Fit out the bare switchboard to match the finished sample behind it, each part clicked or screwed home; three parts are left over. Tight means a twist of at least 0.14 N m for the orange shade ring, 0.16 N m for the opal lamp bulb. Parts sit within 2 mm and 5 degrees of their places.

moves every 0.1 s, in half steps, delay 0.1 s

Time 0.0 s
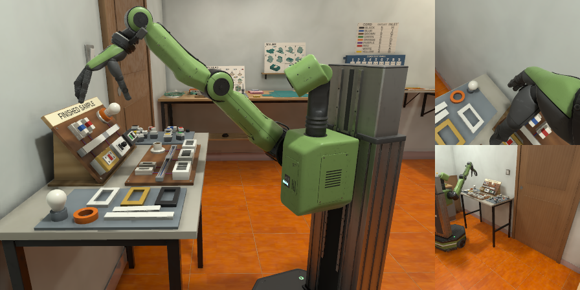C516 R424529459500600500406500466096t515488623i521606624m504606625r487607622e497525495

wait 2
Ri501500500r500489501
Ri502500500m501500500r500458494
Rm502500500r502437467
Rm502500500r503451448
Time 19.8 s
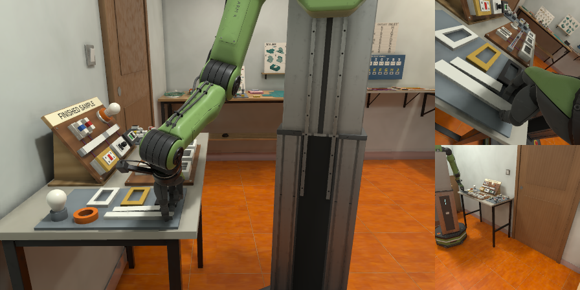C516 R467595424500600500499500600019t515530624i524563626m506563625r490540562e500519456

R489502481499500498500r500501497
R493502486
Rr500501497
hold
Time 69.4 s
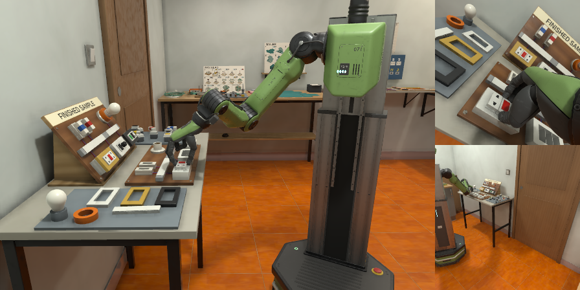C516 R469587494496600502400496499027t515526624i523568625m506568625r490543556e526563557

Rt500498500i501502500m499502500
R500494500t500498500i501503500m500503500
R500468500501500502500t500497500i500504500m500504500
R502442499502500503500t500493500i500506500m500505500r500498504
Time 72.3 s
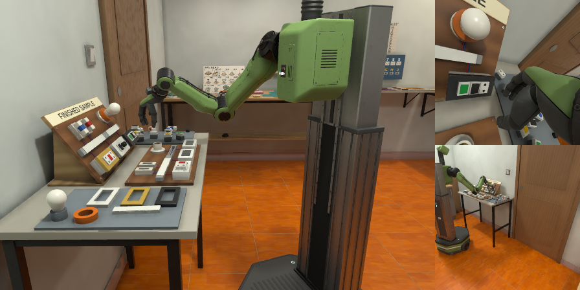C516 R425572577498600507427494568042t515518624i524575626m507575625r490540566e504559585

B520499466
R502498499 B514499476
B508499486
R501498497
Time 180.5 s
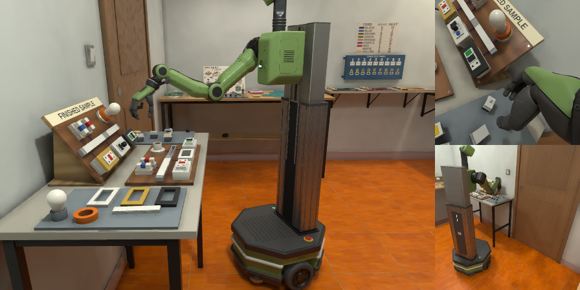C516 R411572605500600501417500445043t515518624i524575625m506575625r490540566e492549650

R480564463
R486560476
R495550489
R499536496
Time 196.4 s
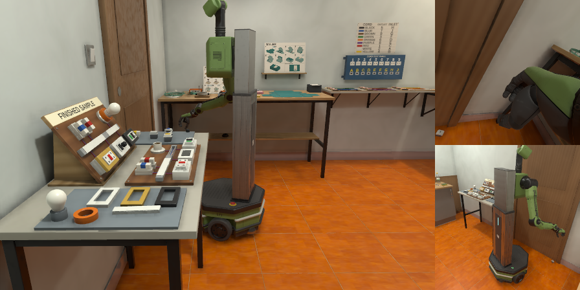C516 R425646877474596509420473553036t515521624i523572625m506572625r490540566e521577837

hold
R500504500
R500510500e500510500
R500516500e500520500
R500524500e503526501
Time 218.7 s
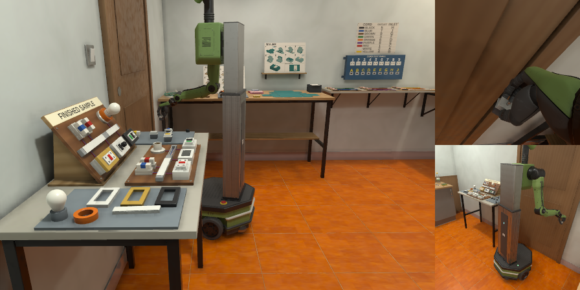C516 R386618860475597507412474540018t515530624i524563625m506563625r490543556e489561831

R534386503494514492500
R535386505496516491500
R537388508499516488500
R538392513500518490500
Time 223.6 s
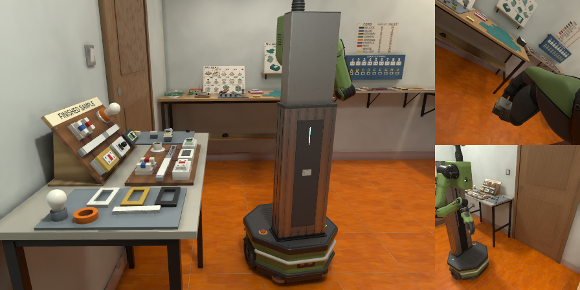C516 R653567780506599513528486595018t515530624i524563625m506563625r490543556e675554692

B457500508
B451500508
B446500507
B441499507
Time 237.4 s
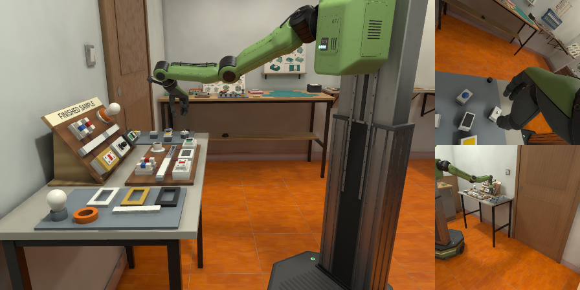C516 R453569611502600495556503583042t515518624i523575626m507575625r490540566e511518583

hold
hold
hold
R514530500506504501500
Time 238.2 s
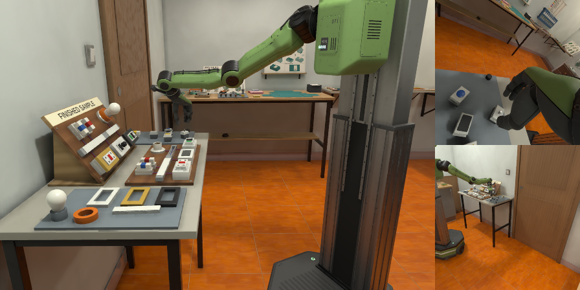C516 R457580612502600500559499581042t515518624i523575626m507575625r490540566e514524582

R506536498499500503500
R500516500
hold
R500500500
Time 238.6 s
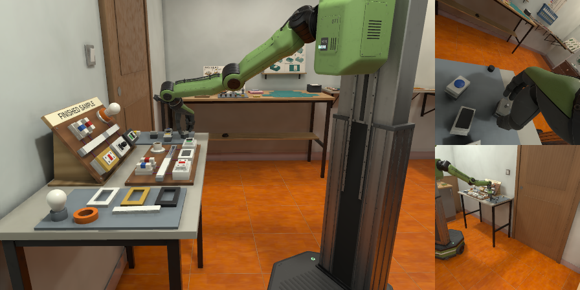C516 R458589612501600500560499580042t515518624i523575626m507575625r490540566e514526580

hold
Rt500505500i501496500m500496500
Rt500508500i501492500m500492500
Rt501511498i500494499m500495499r500500499
Rt500502500i500497500m500497500r500500501
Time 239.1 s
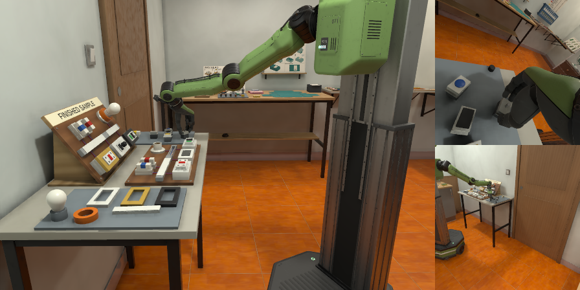C516 R458589612500600500560500580031t515524624i524570626m507570625r490540566e514526580

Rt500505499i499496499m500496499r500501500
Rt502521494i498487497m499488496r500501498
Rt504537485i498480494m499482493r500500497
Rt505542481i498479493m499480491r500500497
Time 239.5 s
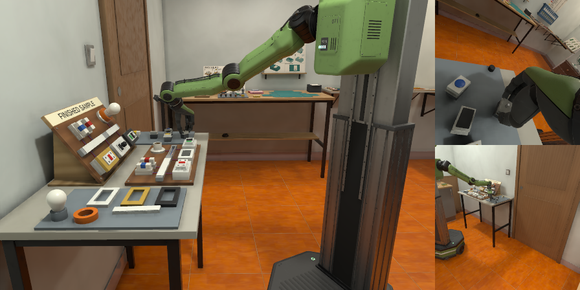C516 R458589612500600500560500580027t515526624i523567625m506568625r490541565e514526580

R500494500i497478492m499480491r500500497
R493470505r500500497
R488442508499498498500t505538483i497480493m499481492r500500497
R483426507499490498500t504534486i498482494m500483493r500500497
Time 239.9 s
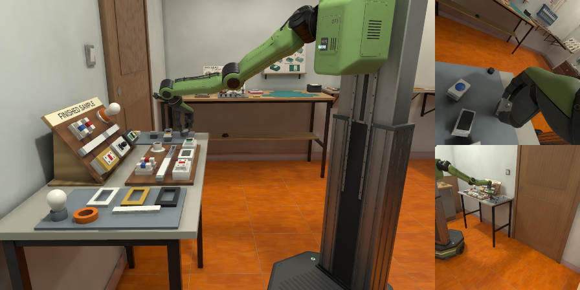C516 R457585612501600500560499580026t515527624i523567625m506567625r490541561e514525580

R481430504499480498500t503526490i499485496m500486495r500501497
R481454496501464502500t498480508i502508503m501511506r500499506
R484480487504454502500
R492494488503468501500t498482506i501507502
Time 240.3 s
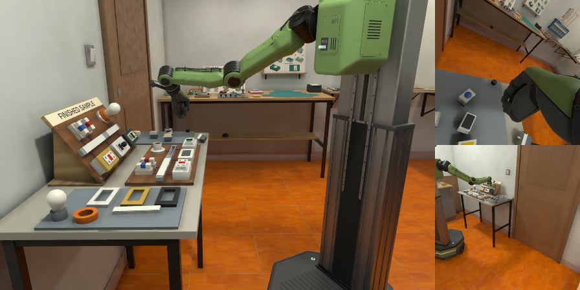C516 R453573612500600501543499590002t516542621i523560624m506559623r490540562e515524585

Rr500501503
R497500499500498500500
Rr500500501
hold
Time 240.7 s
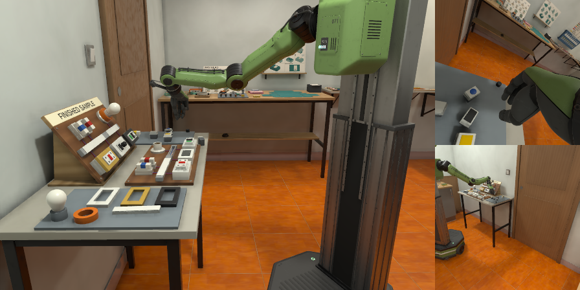C516 R452572611500600502533498594020t515529624i524564625m507564625r490541566e518526587

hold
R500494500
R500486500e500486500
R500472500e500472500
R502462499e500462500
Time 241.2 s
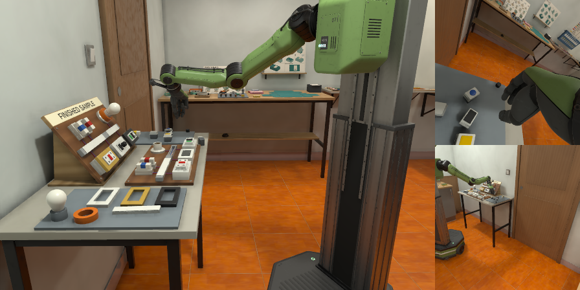C516 R452570611500600502533498594020t515529625i524564625m507564625r490540566e518525587

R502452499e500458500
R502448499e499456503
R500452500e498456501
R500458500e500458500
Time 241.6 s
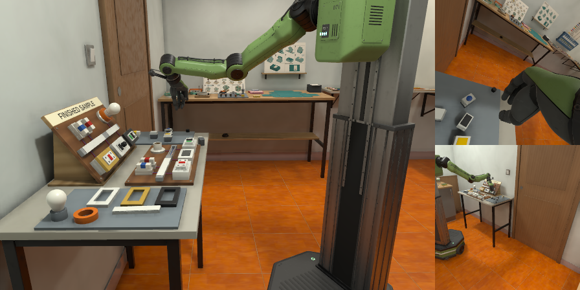C516 R452560611500600502533498594020t515529625i524564625m507564625r490540566e518516587

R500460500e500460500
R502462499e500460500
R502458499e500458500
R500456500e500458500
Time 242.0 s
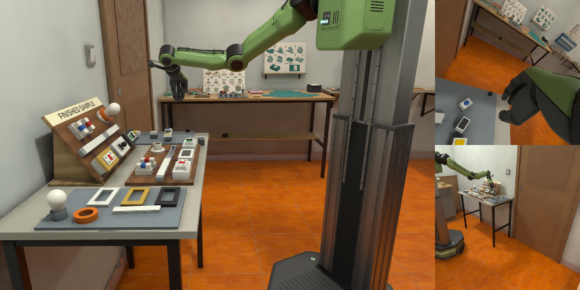C516 R452551611500600502534498594020t515529625i524564625m507564625r490540566e518507587

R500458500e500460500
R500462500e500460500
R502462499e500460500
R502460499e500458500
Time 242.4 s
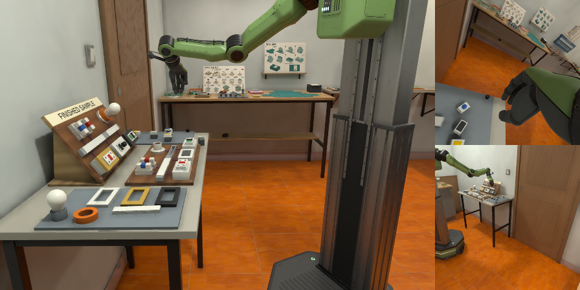C516 R452542611500600502534498594020t515529625i524564625m507564625r490540566e518498587

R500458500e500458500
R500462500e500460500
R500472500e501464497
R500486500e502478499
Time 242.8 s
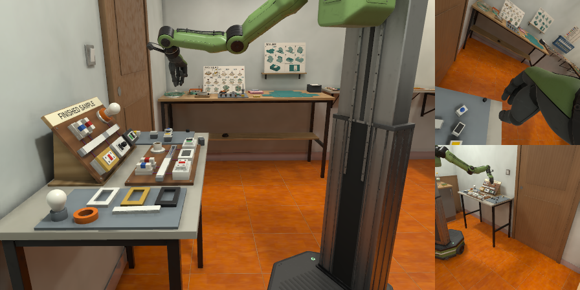C516 R452533611500600502534498594020t515529625i524564625m507564625r490540566e518489587

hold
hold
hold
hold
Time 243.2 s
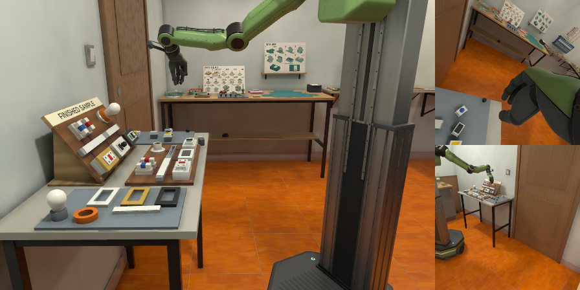C516 R452533611500600502534498594020t515529625i524564625m507564625r490540566e518486587

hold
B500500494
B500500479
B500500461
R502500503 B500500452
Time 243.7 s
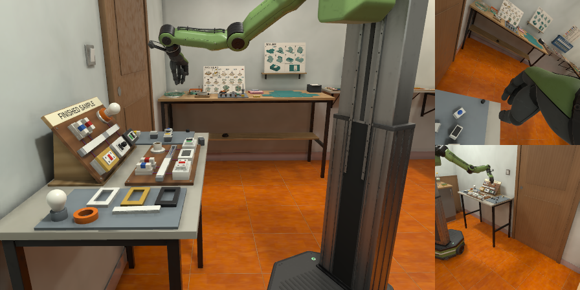C516 R454532615500600502536498593020t515529625i524564625m507564625r490540566e520486589

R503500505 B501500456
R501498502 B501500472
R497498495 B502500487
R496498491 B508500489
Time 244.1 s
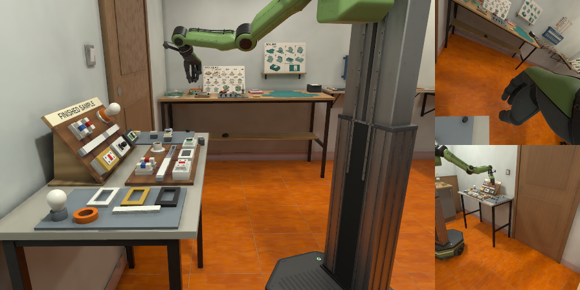C516 R468532635501600501547499588020t515529625i524564625m507564625r490540566e529486600

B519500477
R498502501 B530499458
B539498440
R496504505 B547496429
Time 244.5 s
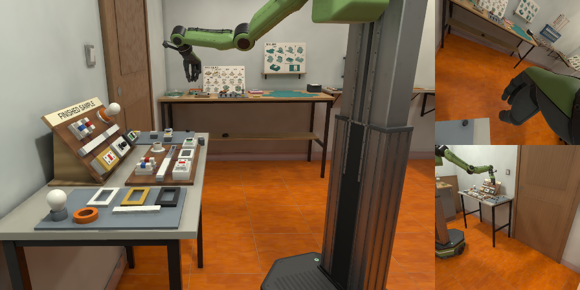C516 R466532639500600502551498586020t515529625i524564625m507564625r490540566e526486602

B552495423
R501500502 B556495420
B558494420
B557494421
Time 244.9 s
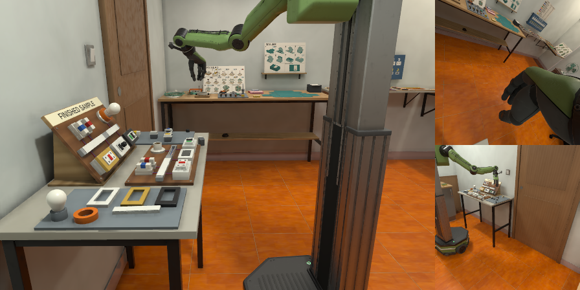C516 R472532662501600502568498573020t515529625i524564625m507564625r490540566e523486613

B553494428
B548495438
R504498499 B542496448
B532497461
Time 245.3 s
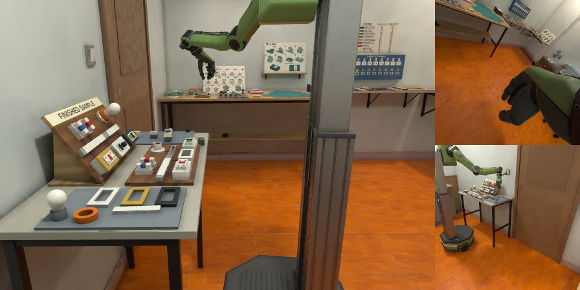C516 R484533684502600501582498557020t515529625i524564625m507564625r490540566e523486625

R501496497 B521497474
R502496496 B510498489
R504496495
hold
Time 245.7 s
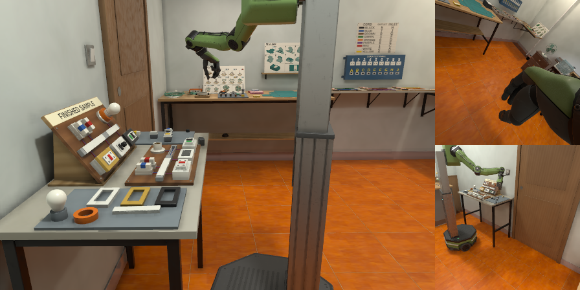C516 R488533693502600501587498549020t515529625i524564625m507564625r490540566e522486631

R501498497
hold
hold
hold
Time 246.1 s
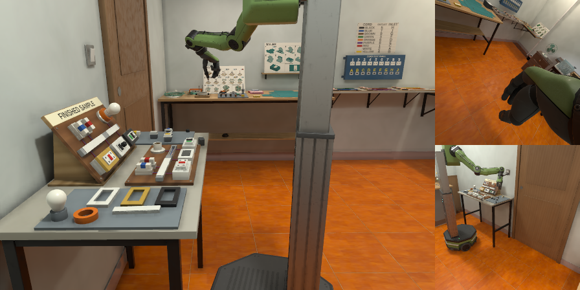C516 R488532692501600501587498550020t515529625i524564625m507564625r490540566e522486630

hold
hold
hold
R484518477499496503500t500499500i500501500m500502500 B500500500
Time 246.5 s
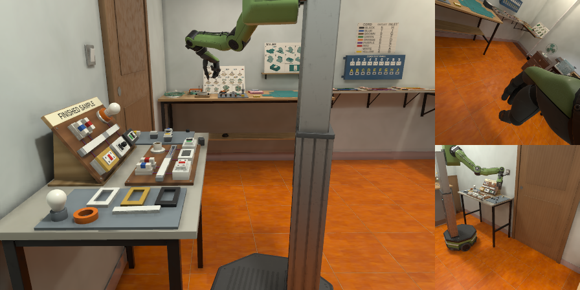C516 R488532692501600501587498549020t515529625i524564625m507564625r490540566e522486630

R466538450498494504500t500492500i500508500m500509500
R453550428496492505500
R448554417494492509500
R447558408491494508500
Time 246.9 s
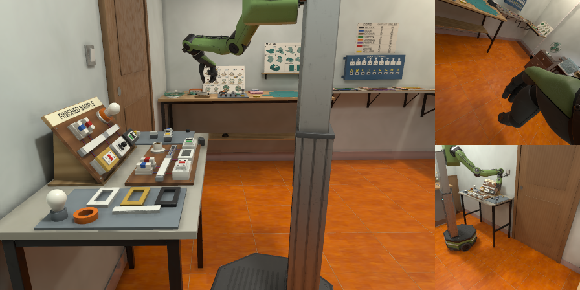C516 R482539683498600500585502553033t515523625i524571625m507571625r490540566e521492626

R449558404490496510500
R451556403488498508500
R454556401485500506500
R457554398483500504500
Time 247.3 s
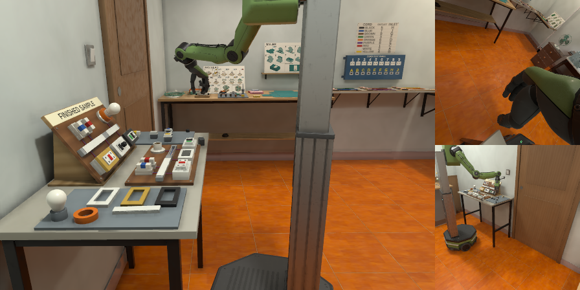C516 R471551662492599492583511555036t515521624i524572625m507573625r490540566e519501615

R461554396482502502500
R467554394483504500500
R471552394482504498500
R479552391481504494500
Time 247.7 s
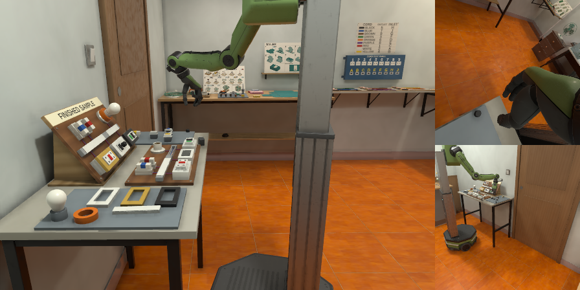C516 R463563639490597480583519552036t515521625i524572625m507573625r490540566e513507603

R486552391479504490500
R495550394479506483500
R504546403480506477500
R516536431482506474500
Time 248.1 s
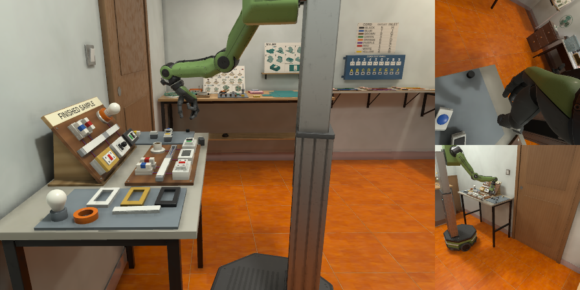C516 R461575615497594465587520546036t515521625i524572625m507573625r490540566e507509591

R530528455484506470500
R538516467485506467500
R542508466485506467500
R546498464485504467500
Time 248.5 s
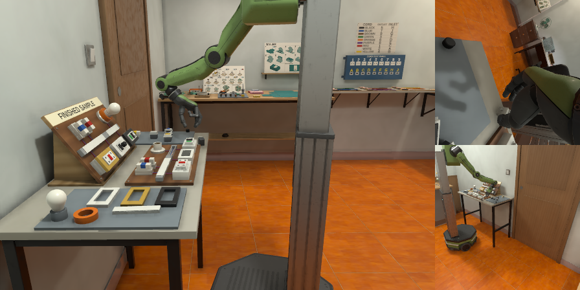C516 R467581602515587454592505540036t515521625i524572625m507573625r490540566e497504588

R546492464486504469500
R529492475492502481500
hold
R504500499499500498500
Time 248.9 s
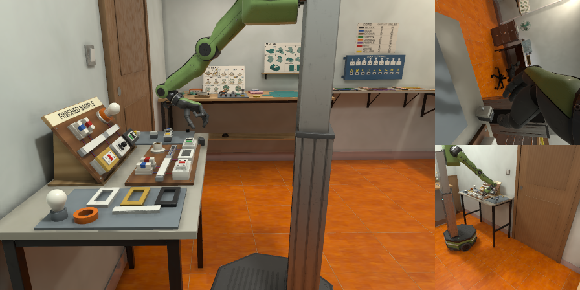C516 R476579595531578445592489538036t515521625i524572625m507573625r490540566e490498588

hold
hold
R484506509504500509500
R468508517509498520500
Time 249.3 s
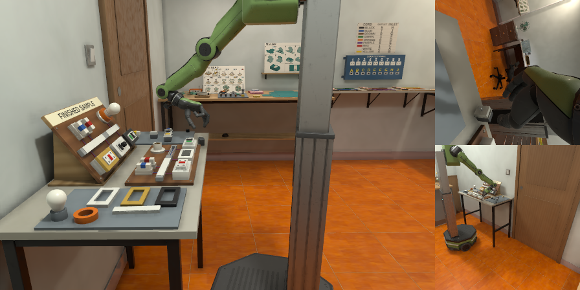C516 R477579595532577445592489538036t515521625i524572625m507573625r490540566e489497588

R463506520510496525500
R469504519510496525500
R468500517510496525500
R472496512510498522500
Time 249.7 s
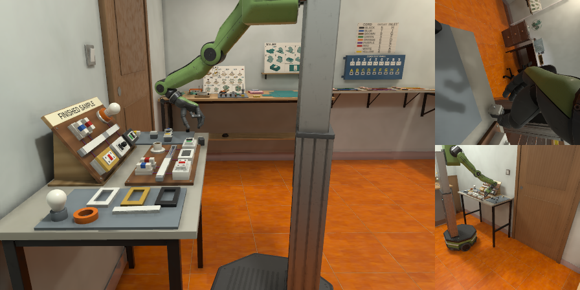C516 R469581600519585451592502539036t515521625i524572625m507573625r490540566e495503587

R478496507508498519500
R491502501505498514500
R514516485501498504500
R533528470497500492500
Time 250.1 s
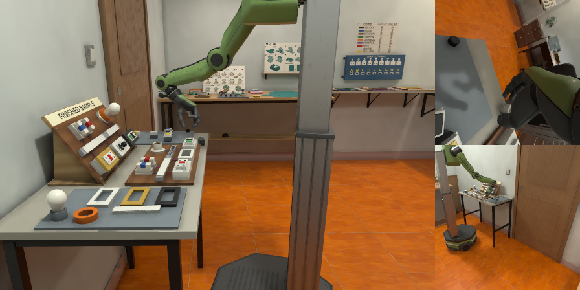C516 R465581602508590457590512542036t515521625i524572625m507573625r490540566e502508586

R540532466494502485500
R538530467494502485500
R532528473495502489500
R526528478497502492500
